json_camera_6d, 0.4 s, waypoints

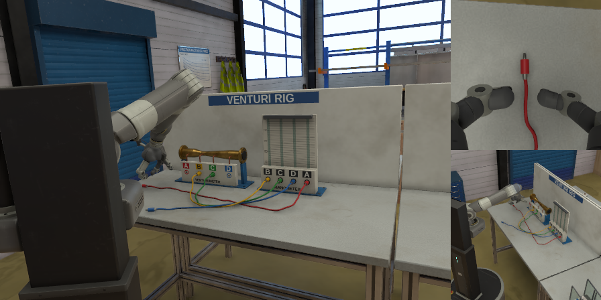R -361 121 1614, -28 84 47, 50 -29 82, 26, tips 0 -26 158, 30 125 157, 0 24 160, -30 125 157. Base. Camera 479, -6 -98 -20
{"arm": {"position": [-0.361, 0.121, 1.614], "rotation": [-0.817, -0.464, 0.342, 0.504, -0.286, 0.815], "gripper": 0.026, "thumb": [0.000, -0.026, 0.158], "index": [0.030, 0.125, 0.157], "middle": [0.000, 0.024, 0.160], "ring": [-0.030, 0.125, 0.157]}, "base": [0.000, 0.000, 0.000]}

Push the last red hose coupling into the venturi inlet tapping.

{"arm": {"position": [-0.362, 0.134, 1.625], "rotation": [-0.824, -0.485, 0.293, 0.458, -0.266, 0.848], "gripper": 0.027, "thumb": [0.000, -0.026, 0.158], "index": [0.030, 0.125, 0.157], "middle": [0.000, 0.025, 0.160], "ring": [-0.030, 0.124, 0.157]}, "base": [0.000, 0.000, 0.000]}
